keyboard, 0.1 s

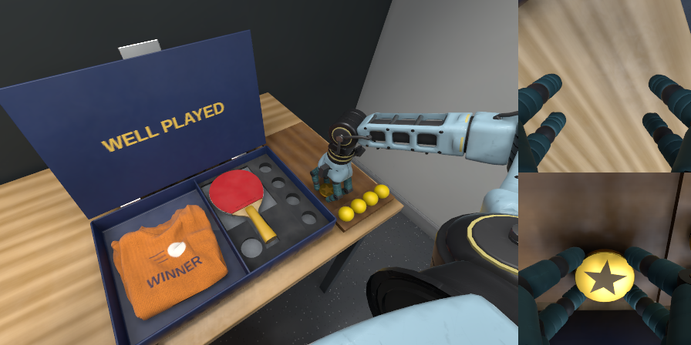R 196 574 437, 0 100 0, 53 0 -85, 30, tips 19 -23 130, 19 23 131, -19 24 131, -19 -23 131. L -424 412 64, 0 100 0, 3 0 -100, 69, tips 19 43 131, 19 -42 131, -19 -43 131, -19 43 131. Base. Head -32 49. Camera 1403, 0 75 66, 100 0 0

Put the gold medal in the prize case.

R> r3 x15
